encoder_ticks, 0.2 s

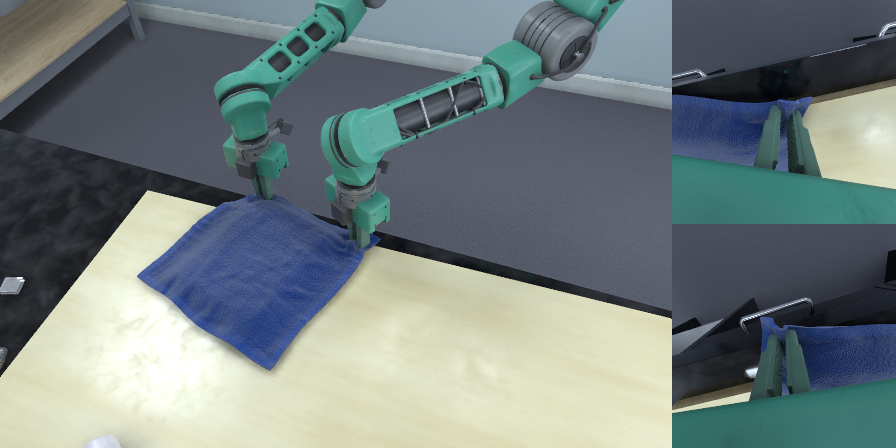R joints 2 -14 42 60 146 107 137, 443 -249 179, 0 0 -100, -13 99 0, 8. L joints -29 14 15 62 144 110 157, 461 -16 195, 0 0 -100, 28 96 0, 11. Torso joints 456. Base. Camera 1013 358 993, -53 -41 -74, -55 84 -7
2068,1889,2523,2735,3708,3268,3605,8,1723,2206,2215,2749,3691,3300,3831,11,456,0,0,2048

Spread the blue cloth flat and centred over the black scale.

2071,1888,2523,2735,3707,3269,3602,36,1725,2202,2217,2753,3691,3302,3827,36,456,0,0,2048
